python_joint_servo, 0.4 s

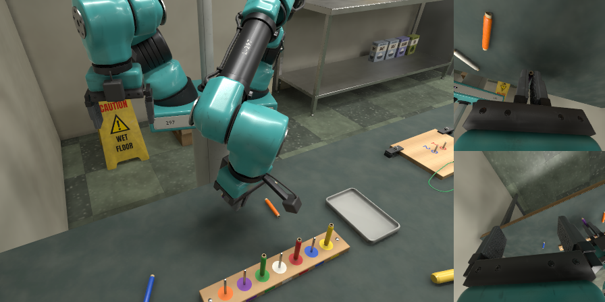R joints -12 23 112 -25 53 28, 553 -236 183, 0 0 -100, 0 100 0, 94. L joints -23 62 67 -5 69 -119, 693 -31 49, -24 -15 -96, 54 -84 -1, 8. Camera 1130 -121 485, -80 13 -58, 17 98 -1
right.servo_j([-0.210, 0.393, 1.950, -0.434, 0.922, 0.496])
right.gripper.move(0.094)
left.servo_j([-0.396, 1.074, 1.169, -0.088, 1.202, -2.081])
left.gripper.move(0.008)

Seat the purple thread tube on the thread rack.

left.servo_j([-0.454, 0.993, 1.297, -0.405, 1.068, -1.829])
left.gripper.move(0.000)
